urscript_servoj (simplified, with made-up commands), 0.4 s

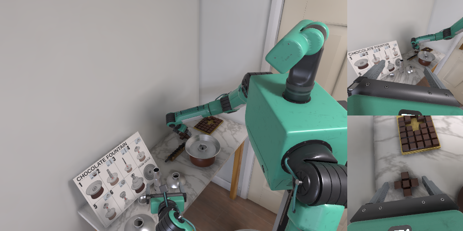R joints 3 47 -11 67 23 -89 -54, 361 -700 43, -37 -40 -84, -75 66 2, 93. L joints 14 21 -20 118 -98 70 -53, 482 23 389, 10 -95 -29, -99 -7 -11, 110. Torso joints 855. Base. Camera 434 638 1163, -1 -81 -59, -100 5 -5
right: servoj([0.0438, 0.8180, -0.1865, 1.1732, 0.4011, -1.5530, -0.9446])
right: rq_move(39)
left: servoj([0.2359, 0.3586, -0.3450, 2.0630, -1.7118, 1.2205, -0.9263])
left: rq_move(0)
set_torso([0.855])
set_base([0.000, 0.000, 0.0000])

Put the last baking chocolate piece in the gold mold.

right: servoj([0.0484, 0.8085, -0.1946, 1.1534, 0.3900, -1.5355, -0.9404])
set_base([0.000, 0.000, 0.0003])
